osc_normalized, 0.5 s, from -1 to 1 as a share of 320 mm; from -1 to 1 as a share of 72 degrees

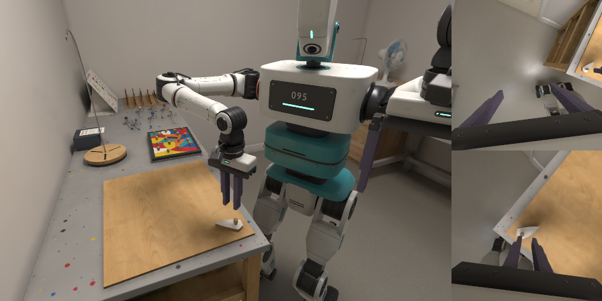R 388 -69 97, -1 -1 -100, 7 -100 1, 26. L 409 318 310, 0 0 -100, 0 -100 0, 128. Base. Camera 850 295 573, -69 -57 -46, -63 78 -2

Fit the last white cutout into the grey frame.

[-0.003, 0.040, -0.090, 0.000, -0.006, 0.030, 0.59, 0.000, 0.000, 0.000, 0.000, 0.000, 0.000, -1.00, 0.000, 0.000, 0.000]
